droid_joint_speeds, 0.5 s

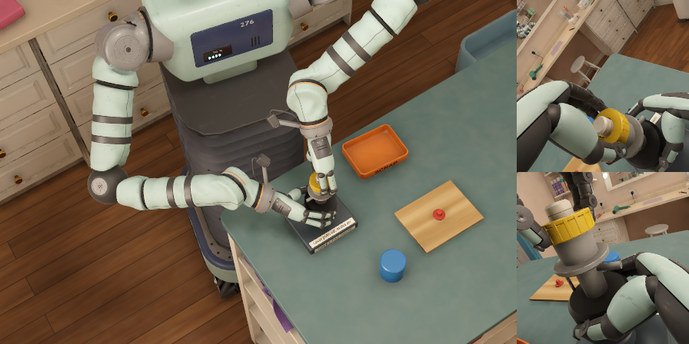R joints 45 35 -49 109 -147 37 -105, 471 64 96, -15 89 -42, 99 17 0, 62, tips 13 3 104, 18 77 105, 3 79 105. L joints 129 50 -110 119 92 -71 123, 472 58 189, 0 -1 -100, -100 -1 0, 40, tips 12 -13 104, 18 -65 105, 3 -66 106. Torso joints 242. Camera 1239 -251 1565, -51 12 -85, 34 94 -7

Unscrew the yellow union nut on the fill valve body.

[0.00, 0.00, 0.00, 0.00, 0.00, 0.00, 0.00, 0.40, 0.000, 0.000, 0.000, 0.000, 0.000, 0.000, 0.000, 0.000, 0.000, 0.36, -0.74, -0.41, -0.68, 1.45, -0.59, 1.30, 0.69, 0.000, 0.012, 0.004, 0.001, -0.008, 0.001, -0.001, -0.004, 0.001, 0.000]
